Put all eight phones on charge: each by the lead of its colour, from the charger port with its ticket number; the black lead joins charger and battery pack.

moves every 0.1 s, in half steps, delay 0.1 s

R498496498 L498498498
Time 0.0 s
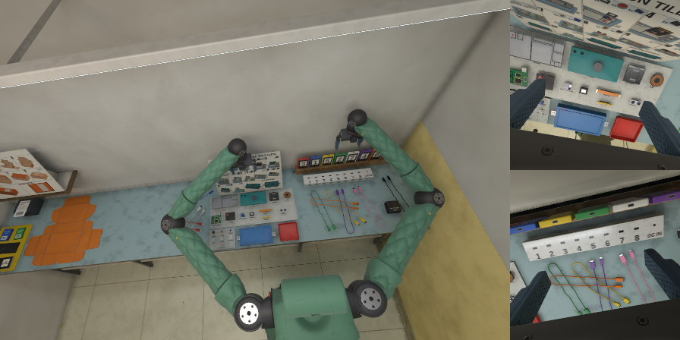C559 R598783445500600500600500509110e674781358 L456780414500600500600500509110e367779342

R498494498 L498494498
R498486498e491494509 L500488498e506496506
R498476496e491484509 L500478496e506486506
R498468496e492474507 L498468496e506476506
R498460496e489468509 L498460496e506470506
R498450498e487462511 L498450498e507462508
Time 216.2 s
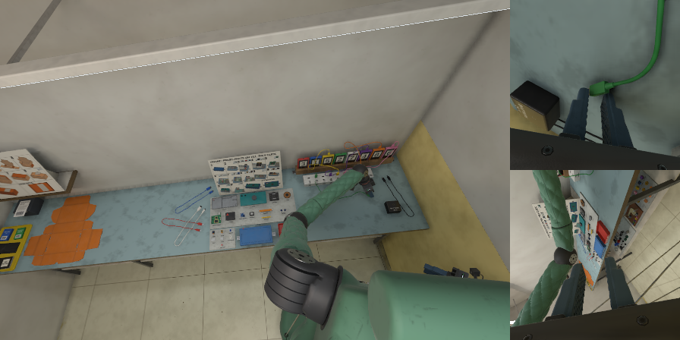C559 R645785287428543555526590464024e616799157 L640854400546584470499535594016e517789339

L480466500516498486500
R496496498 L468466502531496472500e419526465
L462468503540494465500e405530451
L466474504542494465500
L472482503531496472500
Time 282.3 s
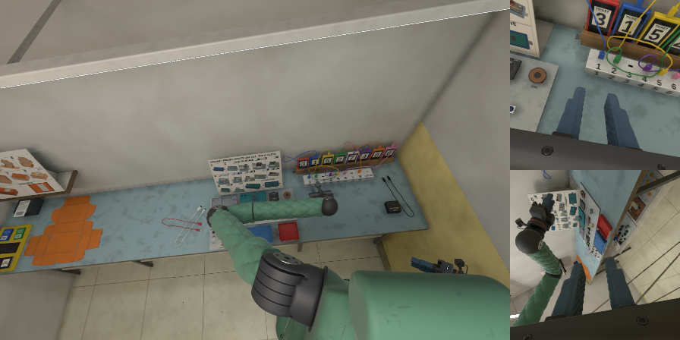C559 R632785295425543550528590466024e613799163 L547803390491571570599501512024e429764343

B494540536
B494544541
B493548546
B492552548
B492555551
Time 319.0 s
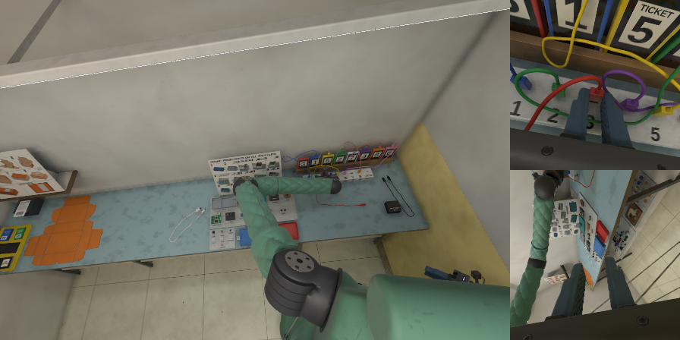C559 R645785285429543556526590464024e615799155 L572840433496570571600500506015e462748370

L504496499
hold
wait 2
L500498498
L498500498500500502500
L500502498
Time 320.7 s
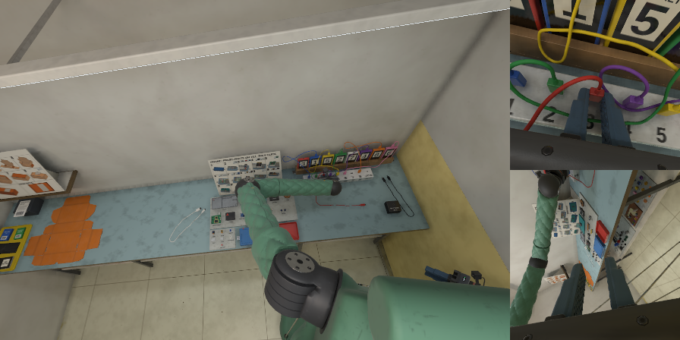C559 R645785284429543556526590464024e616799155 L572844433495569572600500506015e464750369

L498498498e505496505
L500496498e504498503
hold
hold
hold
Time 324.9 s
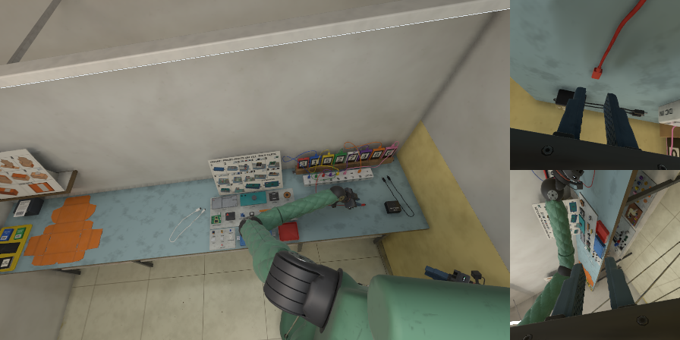C559 R645785285429543556526590464024e616799155 L617844386571571503496500600023e464784334

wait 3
L498496498
hold
hold
L500498498
L502498498
L510502499
L518508500
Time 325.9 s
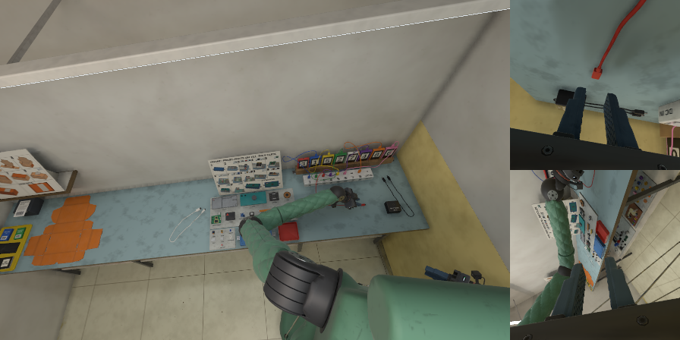C559 R645785285429543556526590464024e616799155 L617844386571571503496500600023e464784334

L530520498500502500500
L540530497
L534534498
L520530499
L508522499
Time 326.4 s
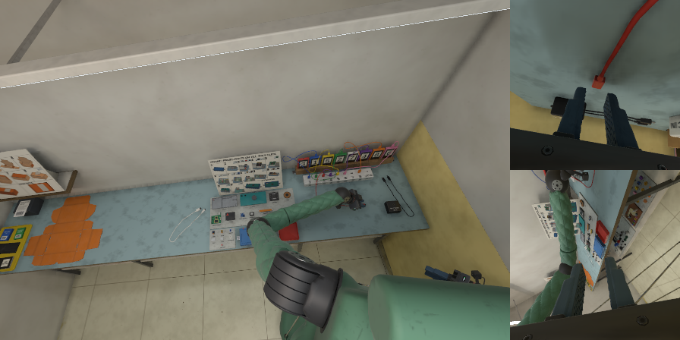C559 R645785285429543556526590464024e616799155 L624851386571571502497500600023e473787334

L504514498e513502506
L500506498
hold
hold
L500496500500500502477
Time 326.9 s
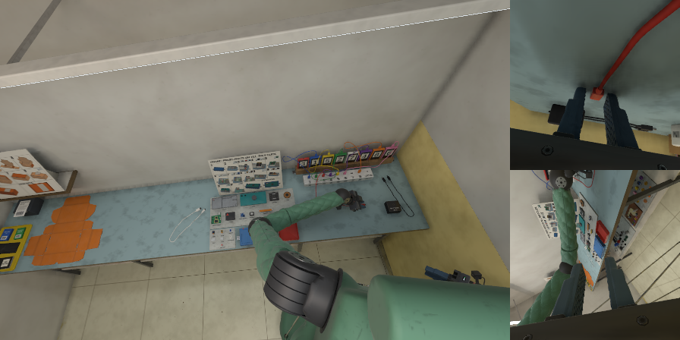C559 R645785285429543556526590464024e616799155 L626855386571571502497500600023e475788334

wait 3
L500498498
hold
hold
L498484498
L496468499
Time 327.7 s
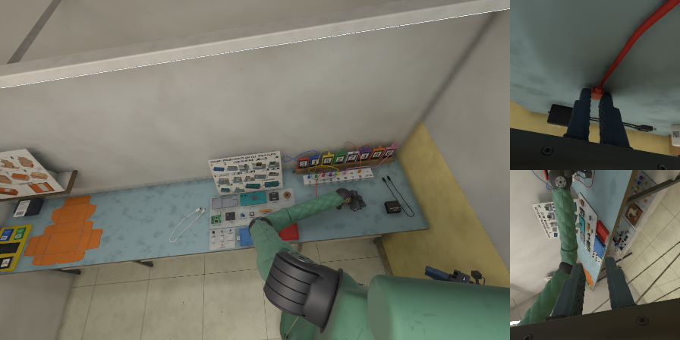C559 R645785285429543556526590464024e616799155 L626855386570571502497500600011e475788335

L489442505502502502500
L477420513507506505500
L457410524514514514500e464452551
L441414530521524524500e460436568
L426422540531532534500e463424575
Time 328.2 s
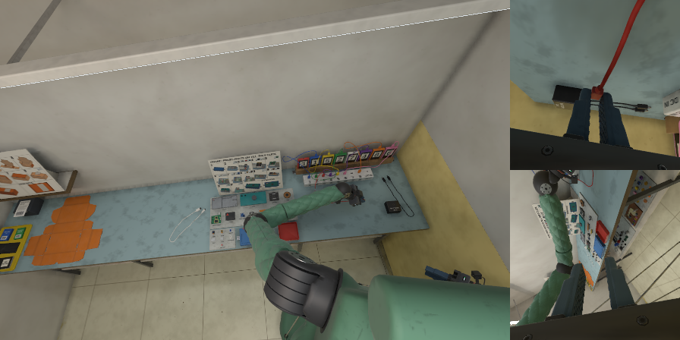C559 R645785285429543556526590464024e616799155 L621839389566575503502494600011e468782340

L417432545536540542500e467418577
L406438550540544547500e467414575
L404450551543544549500e468418565
L396454558545544549500e467420555
L393460558543544549500e465424543
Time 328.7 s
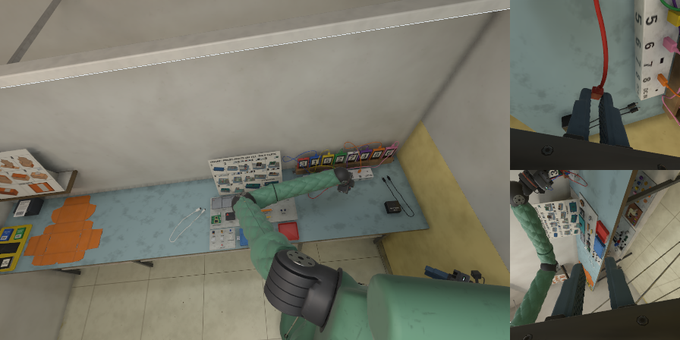C559 R645785285429543556526590464024e616799155 L598822402537592514542470586011e457760358

L394466558543544549500e464430533
L393468562545544551500e463434527
L393468562543544549500e460438519
L397468562542542547500e457442512
L399470565542542547500e454444506
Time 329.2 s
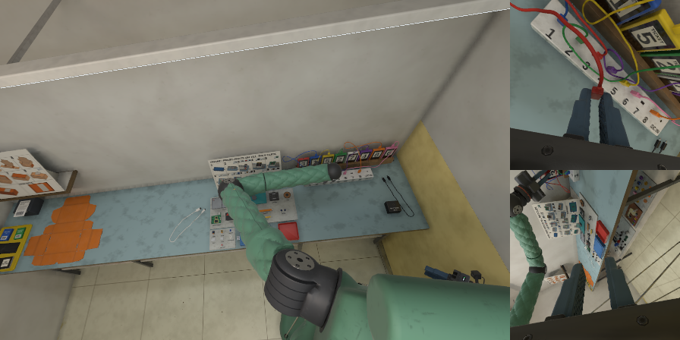C559 R645785285429543556526590464024e615799155 L569813418507590542584472546011e445741366

L406474566540540543500e456452500
L415474573533532534500e459458495
L425480578524524527500e469466496
L450498583514514516500e492482503
L480520577507506507500e515502510
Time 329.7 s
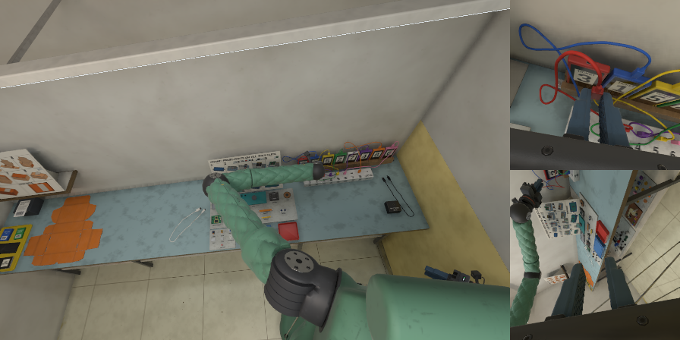C559 R645785285429543556526590464024e616799155 L544807439496572569599497510011e432728366

L496526551
L501524524
L502510504
L500500498
hold
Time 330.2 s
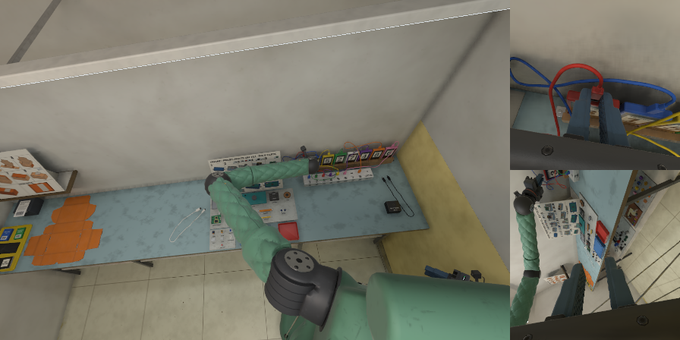C559 R645785285429543556526590464024e616799155 L541813451495570571600500507011e435729367

hold
hold
hold
L504496498
hold
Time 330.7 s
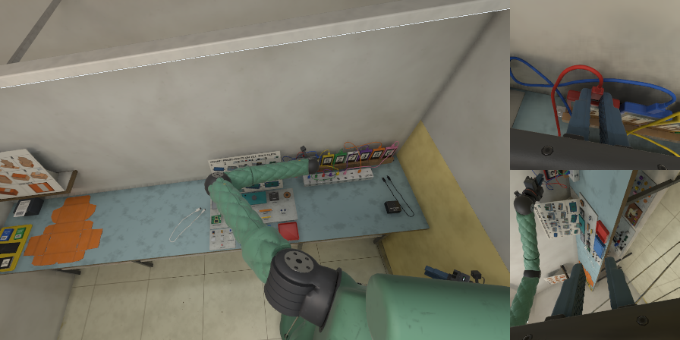C559 R645785285429543556526590464024e616799155 L541813451495570571600500507011e435729367

hold
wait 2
L502498498498502502500
L502500498
L502500498500500500500
L501504496
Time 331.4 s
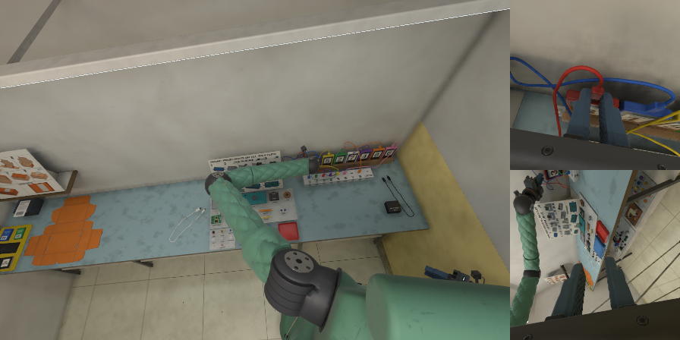C559 R645785285429543556526590464024e616799155 L542813451495571571600501506011e436729367

L502508498
L500508498
L500510498
L500514498
L500516498
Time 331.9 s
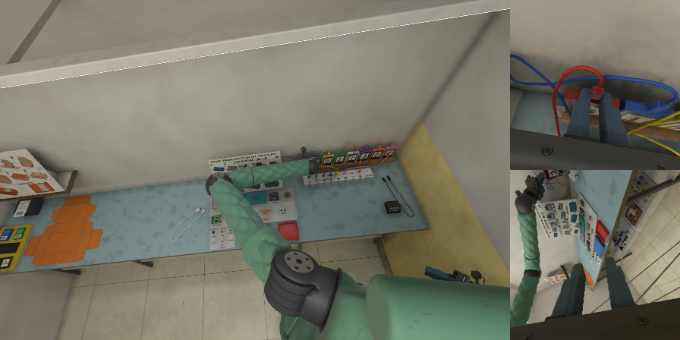C559 R645785285429543556526590464024e616799155 L542815451495570571600500506011e436730367

hold
hold
L501502496
L501496494
L501494496
hold
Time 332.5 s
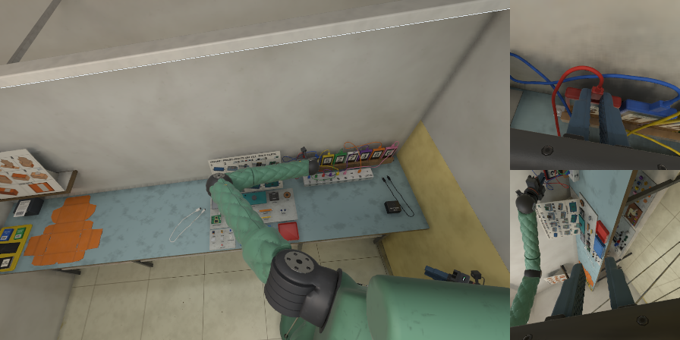C559 R645785285429543556526590464024e616799155 L542816451495570571600500506011e436731367

hold
hold
hold
L499494496500500500515
L499496496500500500513
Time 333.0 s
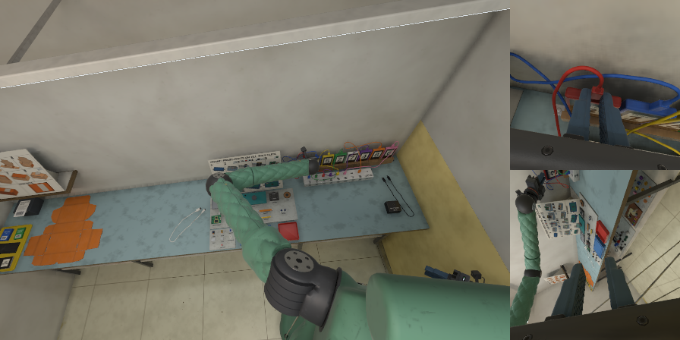C559 R645785285429543556526590464024e616799155 L542816451495571570600500506011e436731367

hold
hold
hold
L502496498
hold
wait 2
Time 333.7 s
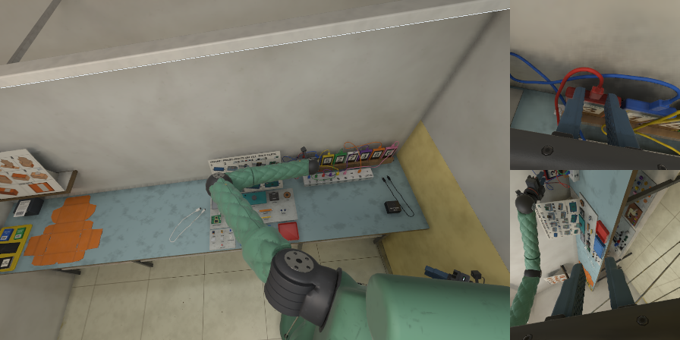C559 R645785285429543556526590464024e616799155 L542815451495571570600500506024e436731367

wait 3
L500496498
hold
L499496496
L499496496
hold
hold
L502488488
L502480471e496492501
L503474445e488490498
L504474421e483496490
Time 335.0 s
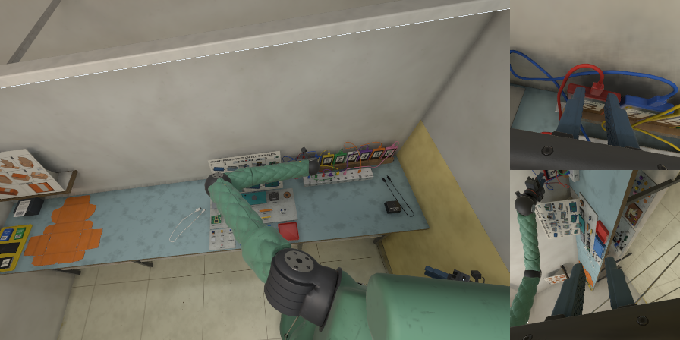C559 R645785285429543556526590464024e616799155 L542814448495571570600500506024e435729366

L507478398e482502486
L508484390e484504486
L508492388e488510485
L507496384e492516485
L507498396e496518486
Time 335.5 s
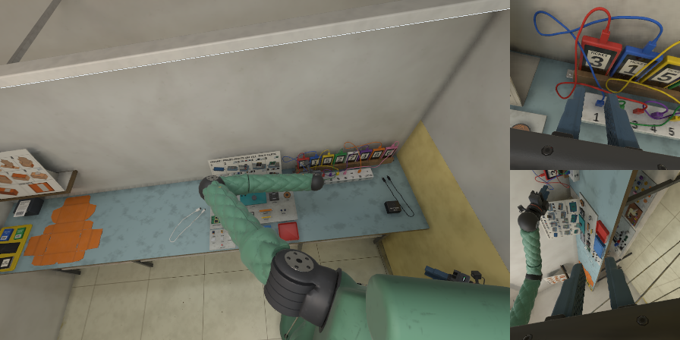C559 R645785285429543556526590464024e616799155 L543809422496571570600500506024e429729362

L508502404e500520488
L507502429e503516492
L503500457e503512496
L501498478e504506499
hold
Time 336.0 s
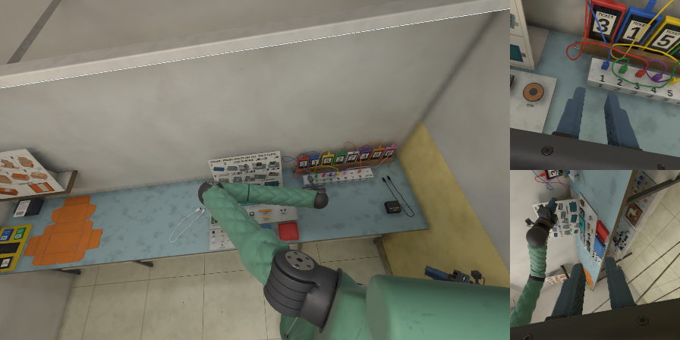C559 R645785285429543556526590464024e616799155 L545810401495571570600500506024e428733359

hold
hold
hold
B500503503
B499509509
B497516516
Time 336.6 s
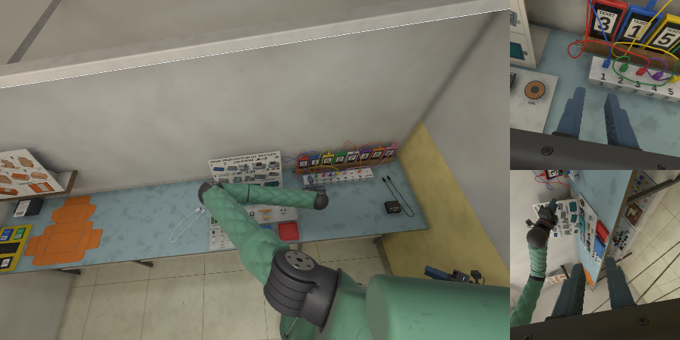C559 R645785285429543556526590464024e615799156 L544810400495571570600500507024e427733359

B496522523
B495528529
B494534535
B493539541
B492543545
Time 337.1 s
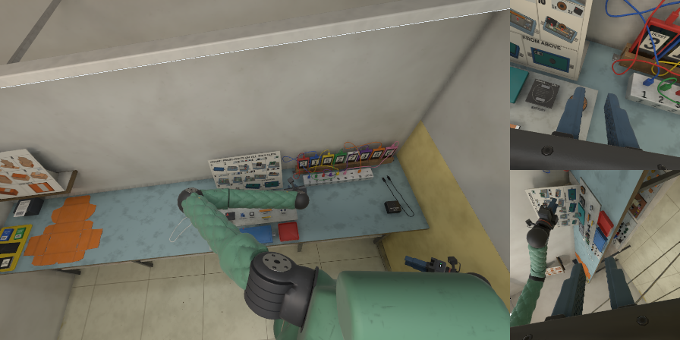C559 R626785297424543549529590467024e608799165 L514810402488571570599501516024e401733350

B491547549
B490551552
B489554556
L498498498 B489554556
B489555557
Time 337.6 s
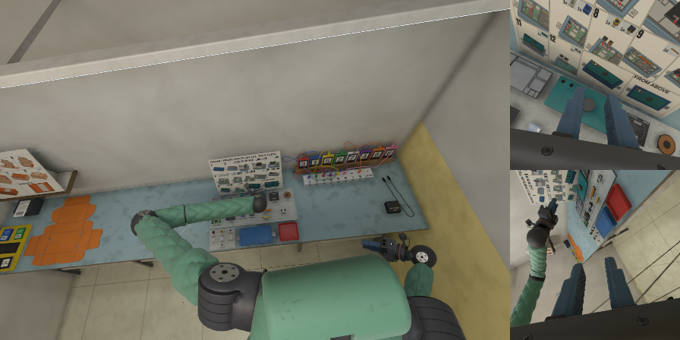C559 R589785313417543535534590472024e592799182 L462810398477571567595501532024e354733324

B489556558
B490553555
B490552554
B490551553
B490548550
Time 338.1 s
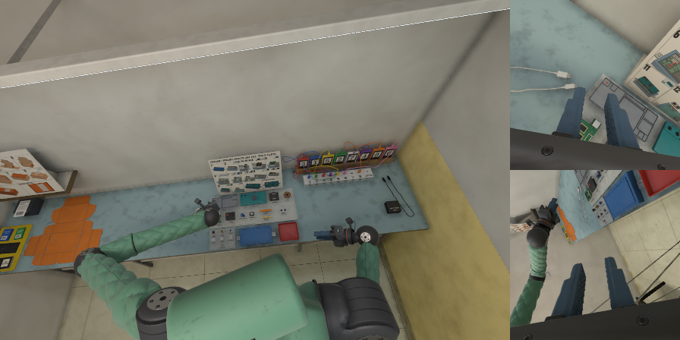C559 R535785325411543515540590481024e571799197 L392810378462571560585500553024e309733287

B491544545
B493538539
B494534535
B495528529
B496521522
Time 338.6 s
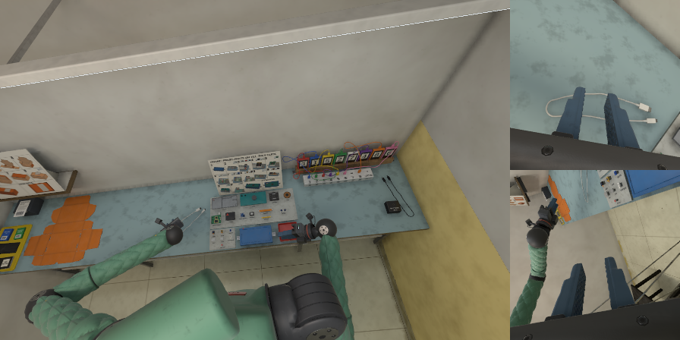C559 R496785325410543500543590488024e553799205 L346810355453571553575500566024e279733251

B498515516
B499509509
hold
hold
hold
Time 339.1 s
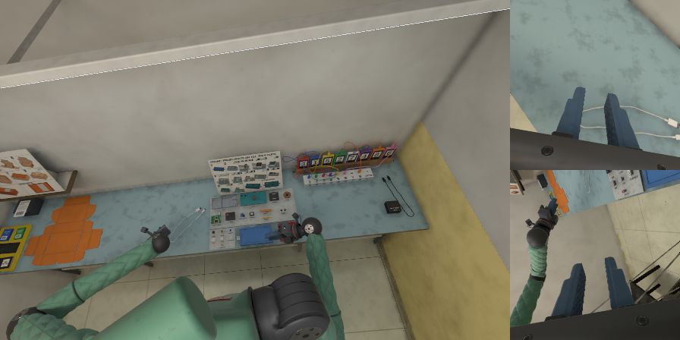C559 R484785324410543496543590490024e546799207 L333810346451571550571500570024e271733239

hold
hold
L498508496498500499503
L499520494496498495497
L500532493488492485500
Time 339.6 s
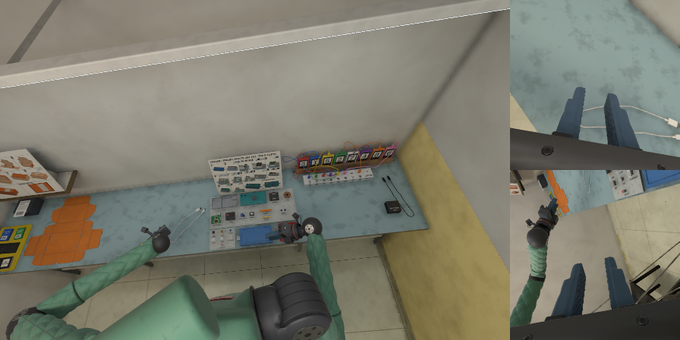C559 R484785324410543496543590490024e546799207 L333811346451571550571500570027e271733239

L500542493480486472492
L498554492470482461500
L497564491464478452497e501496510
L498566492462476449500
L500564493462476449500
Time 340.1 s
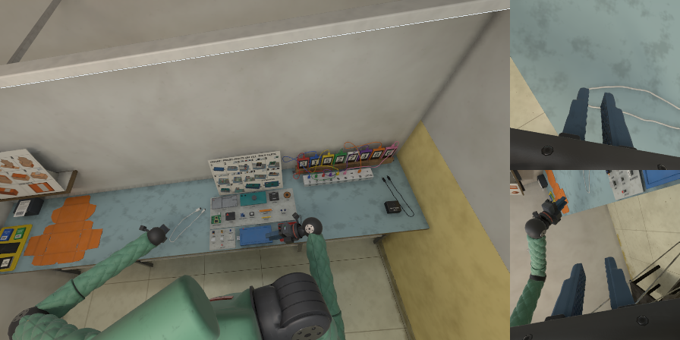C559 R484785324410543496543590490024e546799207 L332822345465588531563498578016e271734239

L502556494470482459500
L501548496478486468500
L502538497486492481500
L502524497
L503512499
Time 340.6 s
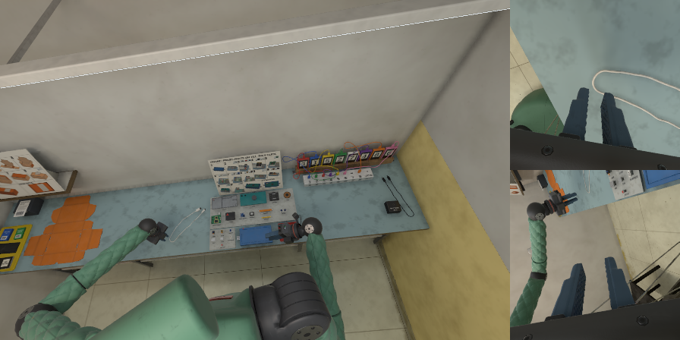C559 R484785324410543496543590490024e546799207 L331840344499600500547500588016e274737242

L503502499
hold
hold
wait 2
L499496497
L498496496
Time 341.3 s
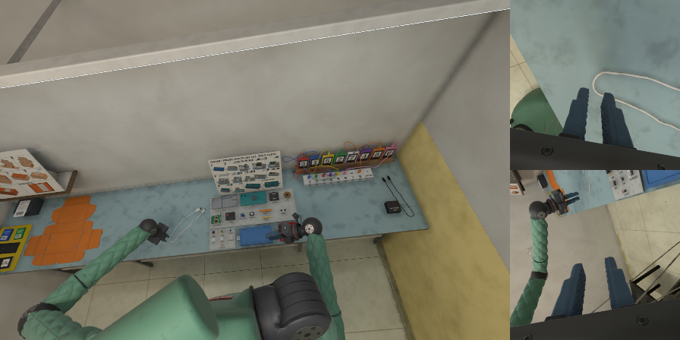C559 R484785324410543496543590490024e546799207 L331842344500600500547500588016e274738242

hold
hold
hold
L504508498500498500503
L506520499
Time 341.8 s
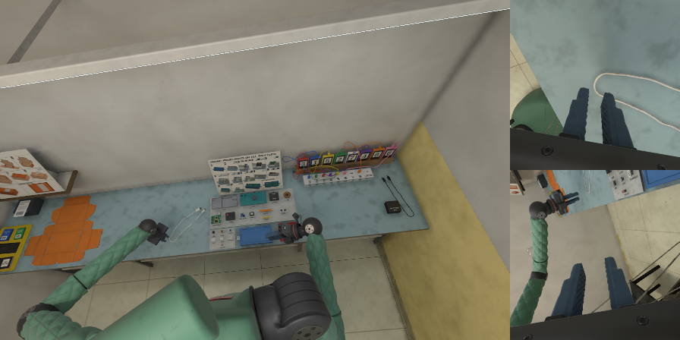C559 R484785324410543496543590490024e546799207 L331842343500600500547500588016e274738242

L508536498e511516512
L508548498500500500495e514522514
L507548497e516524513
L504538498
L504524498503500499505
